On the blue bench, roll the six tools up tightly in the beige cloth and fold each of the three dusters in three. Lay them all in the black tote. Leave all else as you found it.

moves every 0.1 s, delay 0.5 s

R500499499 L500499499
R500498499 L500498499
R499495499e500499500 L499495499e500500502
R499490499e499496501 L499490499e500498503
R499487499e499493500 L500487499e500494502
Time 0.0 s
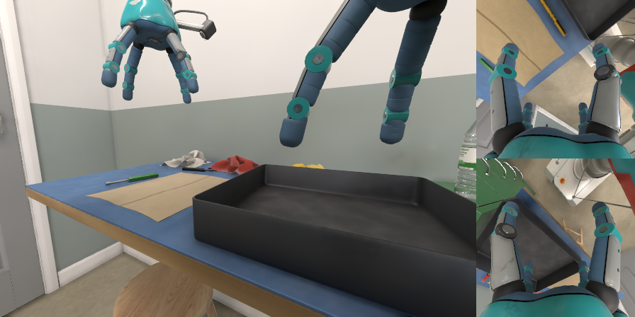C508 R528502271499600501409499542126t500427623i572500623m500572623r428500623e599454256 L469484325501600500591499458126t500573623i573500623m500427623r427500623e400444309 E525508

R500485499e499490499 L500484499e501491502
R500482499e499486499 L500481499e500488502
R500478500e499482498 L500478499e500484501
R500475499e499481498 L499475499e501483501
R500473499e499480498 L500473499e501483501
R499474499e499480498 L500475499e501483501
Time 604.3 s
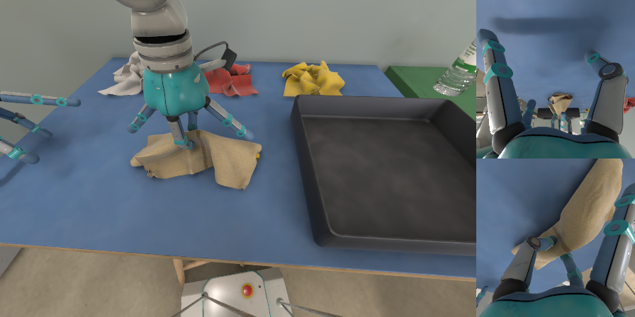C551 R479558308500600500492500400001t500494622i599500606m500509623r401500605e547483309 L409557306546589498441532574109t500561623i593500612m500439623r405500609e362482245 E491552

R500502499
R500501499
hold
hold
hold
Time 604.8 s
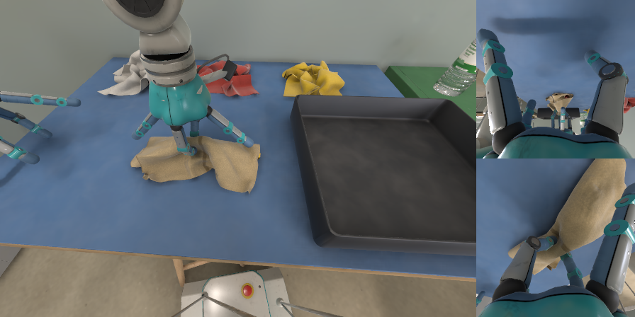C551 R482560306500600500491500400001t500494622i599500606m500509623r401500605e550484305 L412557305546589498442532575109t500561623i593500612m500439623r405500609e363481244 E491552

Rt500487501i498500502m500509501r503500503
Rt500476500m500520500
Rt500466499m500531499
Rt500481500m500520500
Rt500494500m500510500
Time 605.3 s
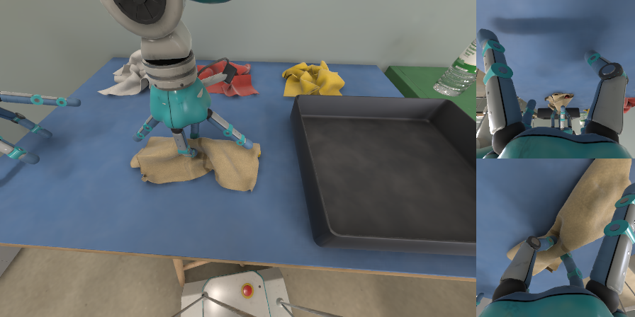C551 R482561306500600500491500400001t500494622i599500606m500509623r401500605e550485305 L412557305546589498442532575109t500561623i593500612m500439623r405500609e364481244 E491552

Rm500501501
hold
hold
Rt500501500
hold
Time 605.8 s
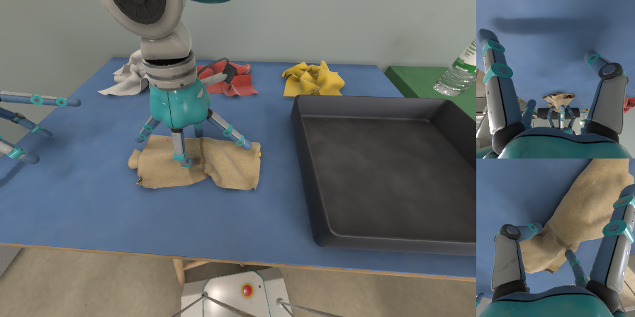C551 R482561306500600500491500400056t500465623i597500608m500533623r403500608e550485305 L412557305546589498442532575109t500561623i593500612m500439623r405500609e364481244 E491552

hold
hold
hold
hold
hold
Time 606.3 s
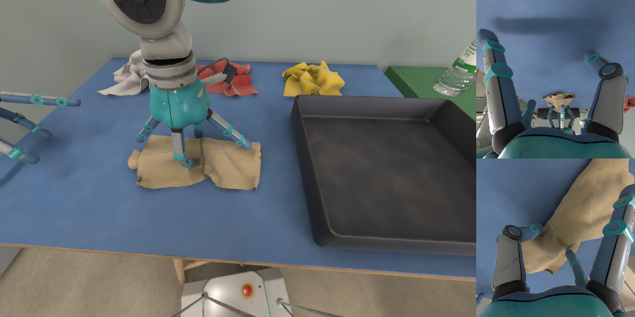C551 R482561306500600500491500400053t500467623i597500608m500533623r403500608e550485305 L412557305546589498442532575109t500561623i593500612m500439623r405500609e363481244 E491552

hold
hold
hold
hold
hold
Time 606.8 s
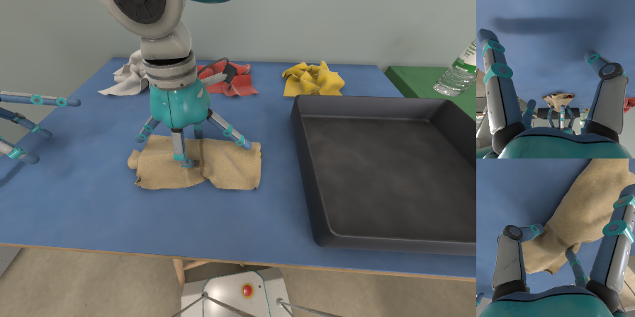C551 R482561306500600500491500400053t500467623i597500608m500533623r403500608e550485305 L412557305546589498442532575109t500561623i593500612m500439623r405500609e363481244 E491552

hold
hold
R500493499
R501486499
R503481499500501500500
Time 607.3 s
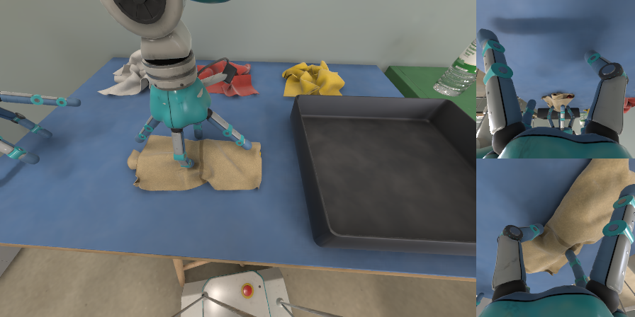C551 R482561306500600500491500400053t500467623i597500608m500533623r403500608e550485305 L412557305546589498442532575109t500561623i593500612m500439623r405500609e363481244 E491552

R505479499500503500500
R506484499500510500500
R505491498500516500500
R505494498500519500500
R506494498500519500500e505497502
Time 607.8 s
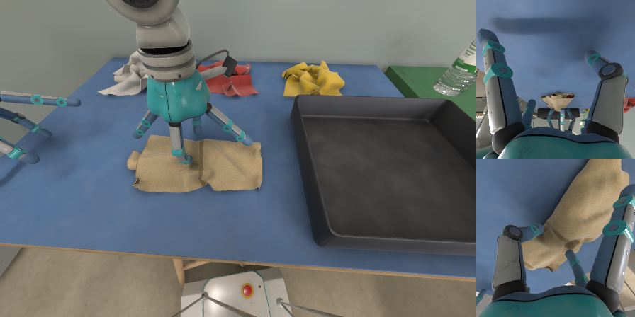C551 R482555306500600500490500401053t500467623i597500608m500533623r403500608e551482306 L412557305546589498442532575109t500561623i593500612m500439623r405500609e364481244 E491552

R507494499500519499500
R508494499500519499500
R508494498500519500500
R508494498501518500500
R507495499501518500500
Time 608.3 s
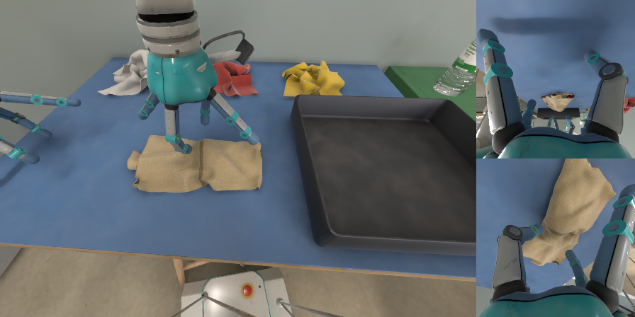C551 R485551306500600500463500407053t500467623i597500608m500533623r403500608e555480307 L412557305546589498442532575109t500561623i593500612m500439623r405500609e364481244 E491552

R506495499500519500500
R507495499500519500500
R508496498500519500500
R508497498500519500500
R508496499500518499500
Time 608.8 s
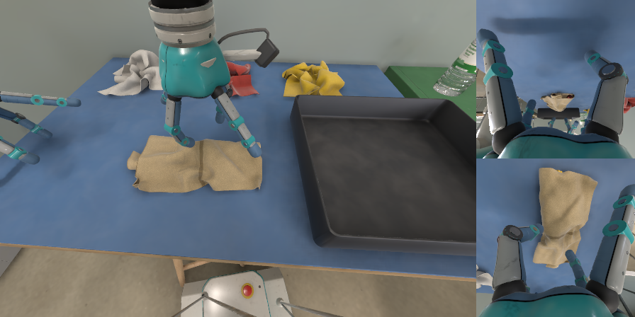C551 R489549305500600500430500429053t500467623i597500608m500533623r403500608e559479308 L412557305546589498442532575109t500561623i593500612m500439623r405500609e363481244 E491552

R507496499500518499500
R507497498500519500500
R508498498500519500500
R509499498500519500500e508499501
R508499498500519500500e508499501
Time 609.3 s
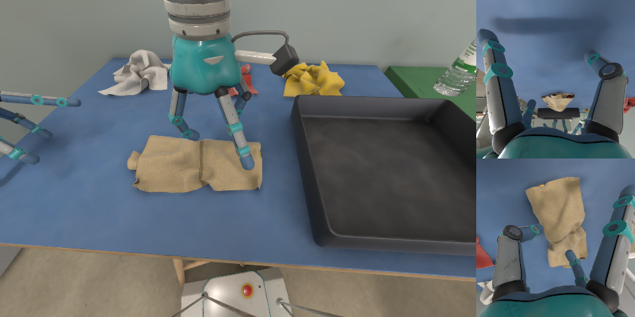C551 R493547305500600500411500455053t500467623i597500608m500533623r403500608e564480309 L412557305546589498442532575109t500561623i593500612m500439623r405500609e364481244 E491552

R507498499500518500500e508502500
R507499499500518500500
R508499499500519500500
R507498498500517500500
R506499498500515500500
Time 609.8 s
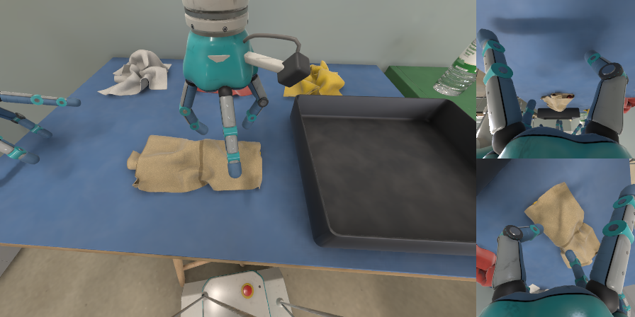C551 R498546304500600500400500494053t500467623i597500608m500533623r403500608e568480309 L412557305546589498442532575109t500561623i593500612m500439623r405500609e363481244 E491552

R504499499500512499500
R503499499500508499500
R502498499501504500500
hold
R500499499500500500500
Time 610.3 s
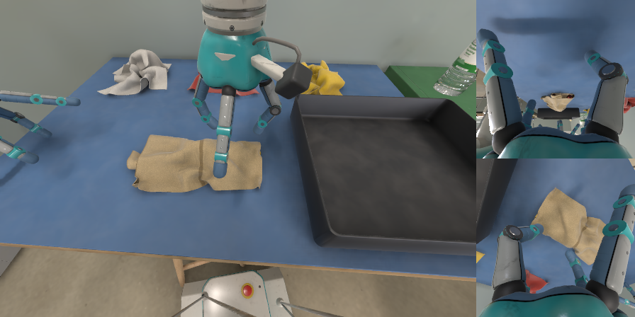C551 R501546303500600500403500525053t500467623i597500608m500533623r403500608e572482309 L412557305546589498442532575109t500561623i593500612m500439623r405500609e363481244 E491552

hold
Rt500504500m500495500 Lt500493500m500504500
R501499498t500511500m500487500 L501497499501503501500t500485500m500511500
R502499497500501500500t500511500 L503496498503508502500m500511500
R503500497t500506500m500494499 L504494498505513503500t500493500m500511500
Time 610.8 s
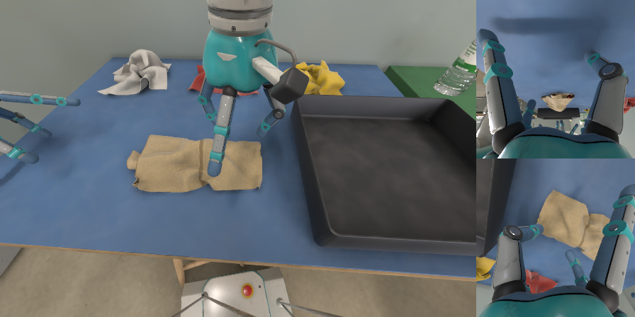C551 R502546303500600500405500531053t500467623i597500608m500533623r403500608e573482309 L412557305546589498442532575109t500561623i593500612m500439623r405500609e363481244 E491552

R503500496500502500500t500508497i499500501m500487495r501500501 L505493498507516504500t500498500m500511500
R503500495t500503500i499500500m500497500r501500500 L505492498508517504500t500498500m500512500
R503500494500501500500t500506497i499500501m500490496r501500501 L505491497508517504500t500496500m500512500
R503501494500501500500t500515492i498500502m500478487r502500502 L506491497507517504500t500493500m500512500
R503501495500502500500t500501500i502500498m500497499r498500498 L508491497507518504500t500490500m500512500
